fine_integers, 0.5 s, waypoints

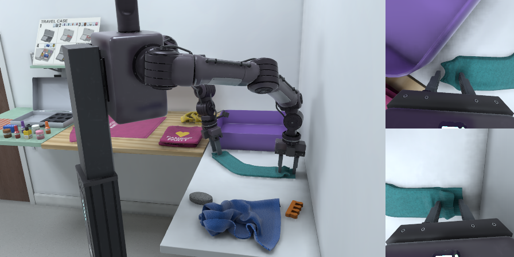R 583 -180 17, -6 4 -100, 79 -61 -7, 43. L 448 131 19, 20 -9 -98, -9 -99 7, 44. Base. Camera -285 -1146 645, 41 85 -33, 89 -45 -4
58347,-18023,1714,-27619,-13609,474,4338,44795,13142,1868,30461,-1201,3058,4439,0,0,0

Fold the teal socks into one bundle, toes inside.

58323,-18049,1682,-27640,-13600,474,4345,44736,12931,1925,30456,-1200,3038,4438,-3,-4,2
